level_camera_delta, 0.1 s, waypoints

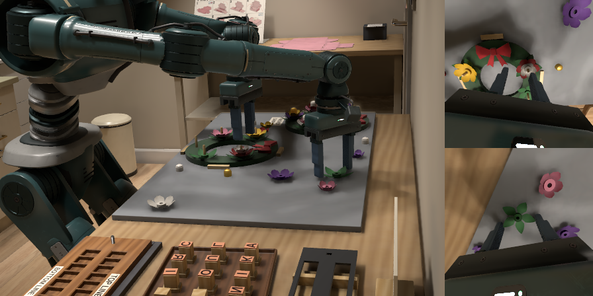R 202 423 1197, 0 100 0, -86 0 -51, 66. L 24 373 1336, 0 100 0, -53 0 -85, 44. Base. Camera 453, -2 29 96, 100 7 0

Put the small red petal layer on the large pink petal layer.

R499486500500500500497 L515497571500504500500 B500499500
